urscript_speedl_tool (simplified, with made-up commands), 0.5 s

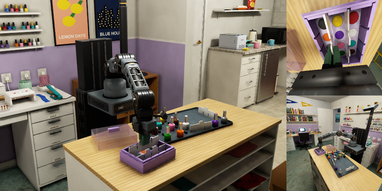R 3 545 1094, 0 100 0, 68 0 -74, 3. Base. Camera 622, 0 30 95, 100 0 0

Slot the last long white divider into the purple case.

speedl(in_tool([-0.001, -0.001, 0.027, 0.00, 0.00, 0.00]), a=5)
rq_move(255)
set_base([0.000, 0.000, 0.000])
